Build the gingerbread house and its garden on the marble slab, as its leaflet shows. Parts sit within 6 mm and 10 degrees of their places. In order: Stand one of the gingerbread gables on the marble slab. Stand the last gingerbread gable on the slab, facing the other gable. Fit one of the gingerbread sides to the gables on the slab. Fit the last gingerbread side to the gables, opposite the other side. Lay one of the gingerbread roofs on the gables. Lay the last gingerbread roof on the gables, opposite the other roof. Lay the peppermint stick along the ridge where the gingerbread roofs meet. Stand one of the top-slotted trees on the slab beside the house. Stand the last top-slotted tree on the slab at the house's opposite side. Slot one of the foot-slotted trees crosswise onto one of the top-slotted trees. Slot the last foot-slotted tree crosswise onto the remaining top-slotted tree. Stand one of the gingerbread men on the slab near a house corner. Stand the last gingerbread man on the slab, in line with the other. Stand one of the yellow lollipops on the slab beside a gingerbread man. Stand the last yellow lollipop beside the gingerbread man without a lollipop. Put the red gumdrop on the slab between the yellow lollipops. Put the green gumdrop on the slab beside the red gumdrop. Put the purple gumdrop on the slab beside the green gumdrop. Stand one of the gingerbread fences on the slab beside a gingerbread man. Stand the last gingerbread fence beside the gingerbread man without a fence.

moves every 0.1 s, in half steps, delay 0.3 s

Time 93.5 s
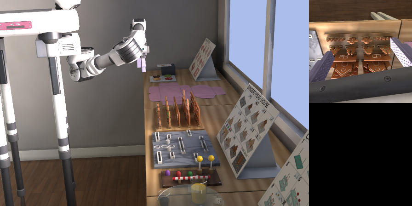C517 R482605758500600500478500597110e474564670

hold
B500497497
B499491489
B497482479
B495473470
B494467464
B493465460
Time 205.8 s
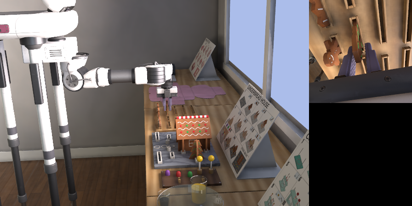C517 R515667764500600500600500503013e501593676

R500500500500500500497
hold
hold
hold
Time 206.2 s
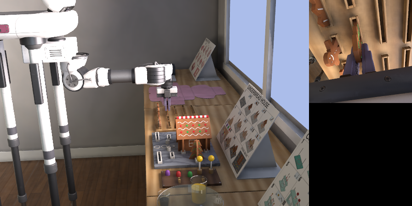C517 R515667764500600500600500503007e501593676

R500480500
R502458496500502500500
R506446477502512496500
R509448457501524492500
R514460442503532488500
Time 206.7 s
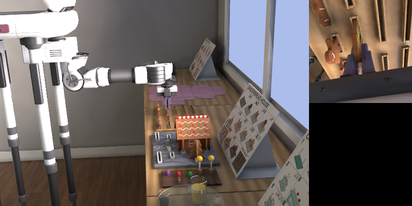C517 R515664764500600500600500503006e501592676

R514476438503536488500e485480435
R514484438503536488500e483486437
R515486438503536488500
R516486440503536488500
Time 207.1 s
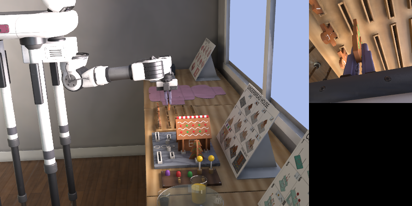C517 R517654755508600501598493484006e499585667

R514486440503536488500
R514486440503534488500
R514486440502534486500
R514486440502536486500
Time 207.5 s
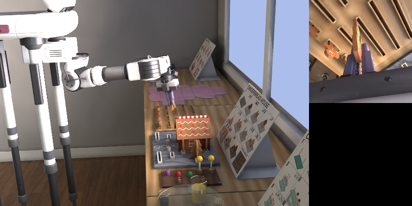C517 R520651742517599500590485458006e495582654

R514486440503536488500
R514484440503536488500
R512486440503536488500
R512486440503536488500
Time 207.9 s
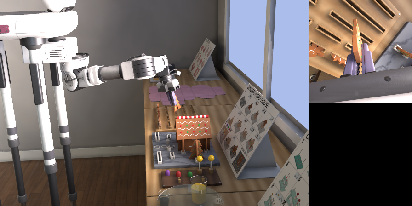C517 R524648729527596497573477436006e490577644

R514484440503536488500
R514484438502536486500e474494465
R514484438502536486500
R513484436503534488500
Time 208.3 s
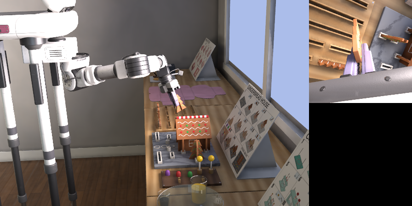C517 R526644716534594491551473418006e484574636

R513484436503534488500
R511490436503534488500
R510500441503532488500
R508518459503522492500
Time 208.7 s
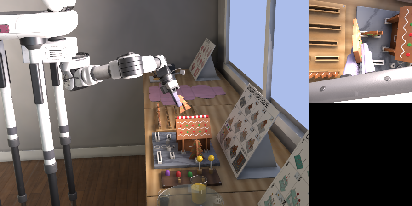C517 R529641702540590483525472407006e478572628

R506528477502512496500
R503522492
hold
hold
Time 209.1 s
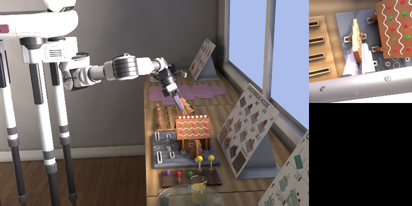C517 R531642692543587477504473404006e473573622

hold
R498506500
R496512500
R496514500500500498500
R498510500
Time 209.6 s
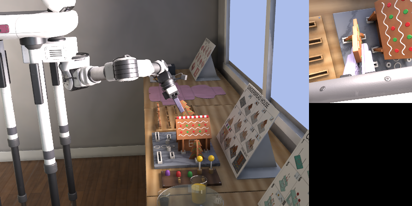C517 R531644691543587477503473404006e473574622

R500504502
R500502504502500502500
R500502500516500500500
R499504494530500501500
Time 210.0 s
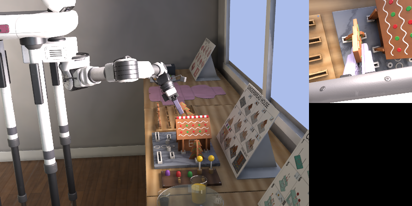C517 R531647691544587477503473404006e474575622

R499510490536498502500
R501512490534498502500
R501512494522500502500
hold
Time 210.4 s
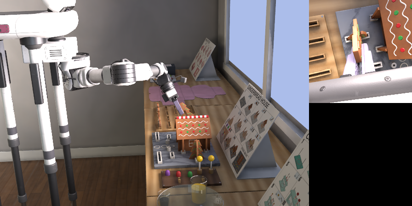C517 R531647691543589487503484401006e470578617

hold
hold
R498498498
R498488498494502505500
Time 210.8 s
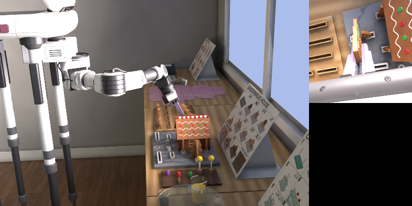C517 R531647690544590503504501400006e462585610

R500486500484502502500
R500490504474500501500
R501492506470500501500
R501494506472500499500
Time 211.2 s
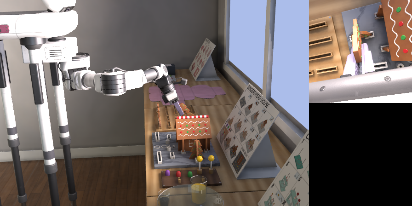C517 R531646690543590501503500400006e462584610

R500494504478500498500
R498496502486500500500
R500498500492500501500
hold
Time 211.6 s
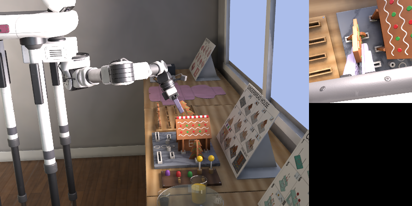C517 R531644691543588483503480402006e470576619

R500500500500500500500
hold
hold
hold
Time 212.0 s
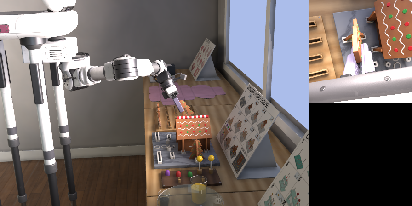C517 R531644691544587477503473404006e473573622

R500502500
hold
R498502500
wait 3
R502506498
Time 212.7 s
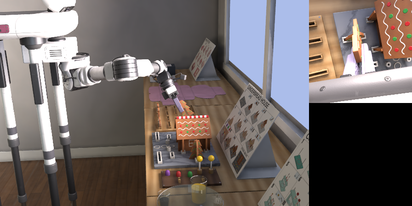C517 R531644691544587477503473404006e473574622

R502514498
R500514500
R500510502
hold
R500502504502500500500
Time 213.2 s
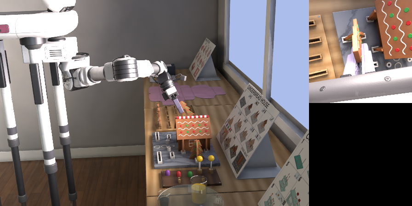C517 R531646691544587477503473404006e473574622

R500502500516500500500
R499504494530500501500
R499508490536500502500
R501508492534500500500
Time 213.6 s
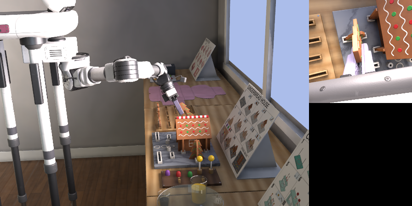C517 R531647691544587477503474404006e474575622

R504506496522500500500
hold
R500500500
hold
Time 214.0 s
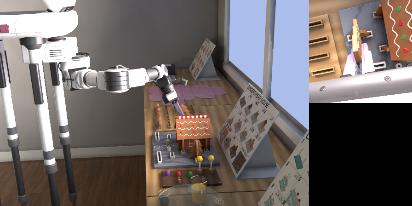C517 R531648690543590499503497400006e464583611

hold
R500516500
R500534500
R502536500500500502500
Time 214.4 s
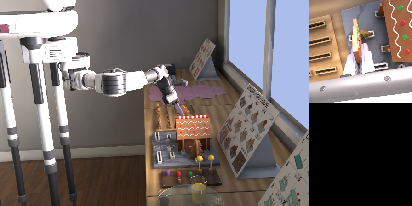C517 R531649690543590502503501400006e462585610

R500530500
R500520500
R500510500
R504504500
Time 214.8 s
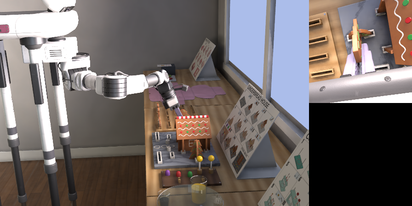C517 R531655690542591502503501400006e463588610

R508500499500502502500
R510498501500500516500
R510494501499500530500
R510494501498500536500
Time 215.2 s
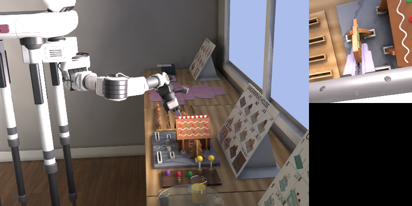C517 R531657690542591502503501400006e463589610

R506496501498500538500
R506498503500500540500
R506502501500500536500
R504502502500500522500
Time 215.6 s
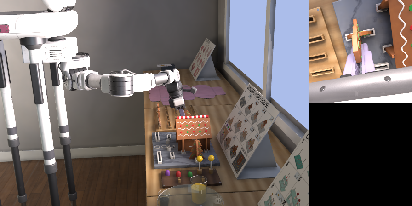C517 R534656690521598501503500400006e469587615

hold
hold
hold
hold
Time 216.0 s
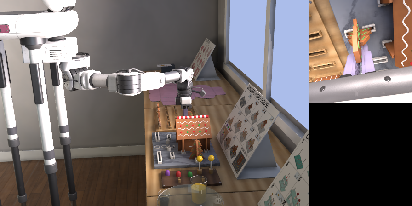C517 R535656690500600501502501400006e476588621

R500518498
R500536498
R500540500
R502534500500500500516
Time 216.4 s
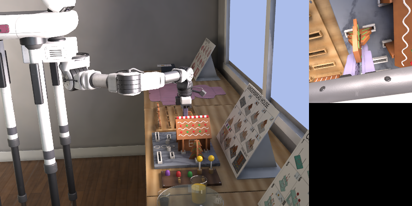C517 R535657690500600501503501400006e476588621

R500520500
R500508500
hold
hold
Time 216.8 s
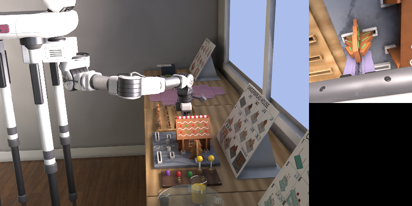C517 R535664690500600501503501400006e476591621

hold
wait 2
R500480500
R500454500
R498426500
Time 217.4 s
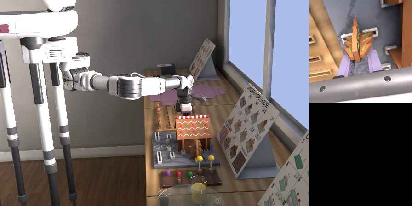C517 R535665690500600501503501400022e476592621

R496408504500498500500
R490414517500488500500
R483436532498476500500
R477468545498468500500
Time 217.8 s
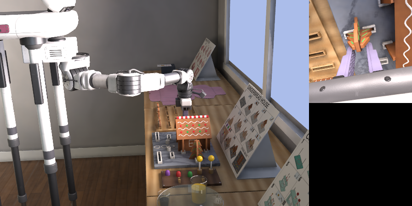C517 R535656690500600501502501400022e476587621

R473494549500464502500
R473504551500462502500
R473506551500462500500
R473506549500462500500
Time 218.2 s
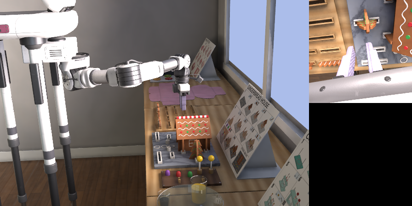C517 R531642696500600500518500402022e477580624

R473504549500462500500
R473504549500460500500
R473506547500460500500
R475506547500462500500
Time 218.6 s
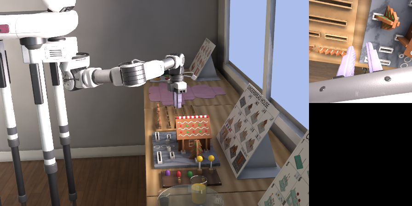C517 R526643707500600500545500411022e481581628

R475504547500462500500
R475504547500462500500
R475504549500462500500
R475504549500462500500
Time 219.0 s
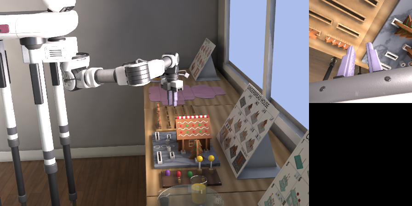C517 R520644717500600500569500427022e485581634

R473504547500462500500
R473506547500462500500e520514534
R473506549500462500500
R473504551500462500500
